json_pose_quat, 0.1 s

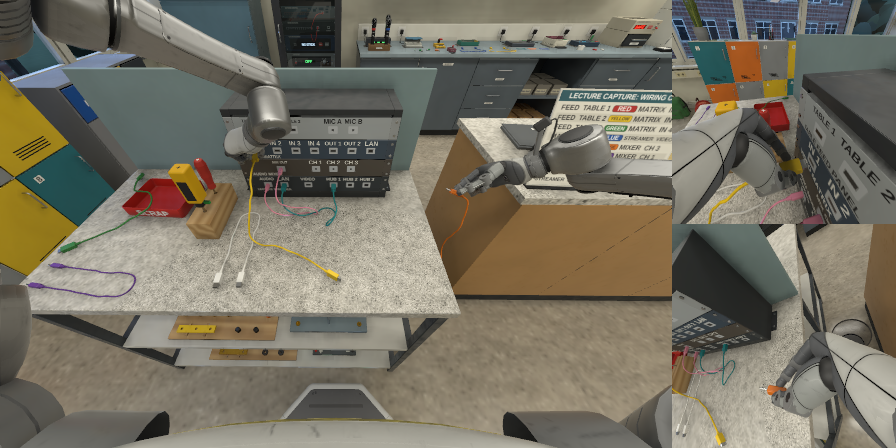R 597 -327 1027, -30 85 -43, 81 -1 -59, 2, tips 16 35 134, 19 58 136, 7 48 68, -11 47 60. L 716 240 1060, 56 1 -83, 3 -100 1, 8, tips 15 -31 134, 18 -61 136, 7 -48 68, -11 -47 60. Base. Head 0 48. Camera 135 -2 1410, 67 0 -74, 0 -100 0
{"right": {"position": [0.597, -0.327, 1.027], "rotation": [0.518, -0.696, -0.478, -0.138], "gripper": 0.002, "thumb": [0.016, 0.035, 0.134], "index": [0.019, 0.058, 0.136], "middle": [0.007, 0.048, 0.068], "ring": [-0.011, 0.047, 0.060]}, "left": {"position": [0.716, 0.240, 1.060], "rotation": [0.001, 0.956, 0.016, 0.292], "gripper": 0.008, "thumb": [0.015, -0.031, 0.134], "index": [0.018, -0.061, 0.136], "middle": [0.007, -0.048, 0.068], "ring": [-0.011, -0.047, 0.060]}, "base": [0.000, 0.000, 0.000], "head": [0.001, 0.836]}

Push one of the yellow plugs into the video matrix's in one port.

{"right": {"position": [0.597, -0.326, 1.027], "gripper": 0.000, "thumb": [0.024, 0.051, 0.130], "index": [0.021, 0.041, 0.130]}, "left": {"position": [0.722, 0.240, 1.061], "rotation": [0.004, 0.965, 0.031, 0.262], "gripper": 0.000, "thumb": [0.023, -0.050, 0.129], "index": [0.021, -0.042, 0.129]}, "head": [0.001, 0.833]}
